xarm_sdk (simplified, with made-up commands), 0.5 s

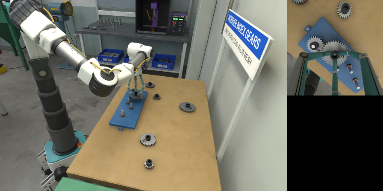R 485 -248 72, 1 -1 -100, -46 -89 0, 21, tips 0 -19 199, 14 9 199, -13 8 199. Base. Camera 22 -1080 694, 44 70 -56, 86 -52 3
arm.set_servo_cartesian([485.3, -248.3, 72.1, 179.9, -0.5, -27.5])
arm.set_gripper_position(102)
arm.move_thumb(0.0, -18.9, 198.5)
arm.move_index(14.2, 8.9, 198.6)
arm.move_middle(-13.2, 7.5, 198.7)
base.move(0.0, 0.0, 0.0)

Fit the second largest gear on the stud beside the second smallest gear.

arm.set_servo_cartesian([485.4, -248.6, 54.2, 179.8, -0.6, -27.6])
arm.set_gripper_position(32)
arm.move_thumb(0.0, 2.6, 190.8)
arm.move_index(-12.0, -10.4, 184.9)
arm.move_middle(10.9, -8.5, 186.7)
base.move(0.2, -0.1, 0.0)
